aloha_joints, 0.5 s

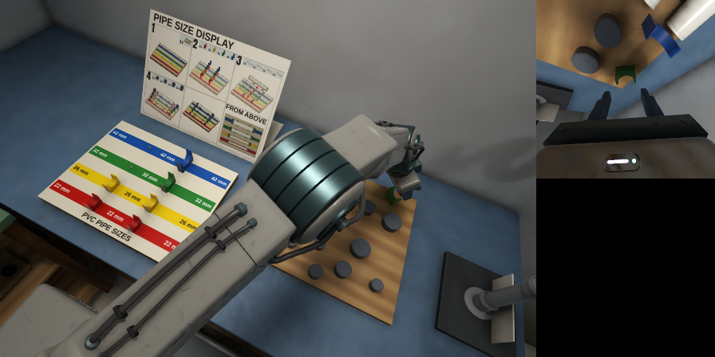R joints 25 61 3 62 -33 33 -129, 741 -351 891, 32 -41 -86, 78 62 -1, 54. Torso joints 537. Base. Camera 209 -158 1493, 53 17 -83, 43 -90 9
[0.431, 1.058, 0.058, 1.090, -0.573, 0.580, -2.245, 0.49, 0.537, 0.000, 0.000, 0.000]

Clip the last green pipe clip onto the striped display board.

[0.436, 1.083, 0.060, 1.067, -0.578, 0.567, -2.255, 0.49, 0.537, 0.000, 0.000, 0.000]
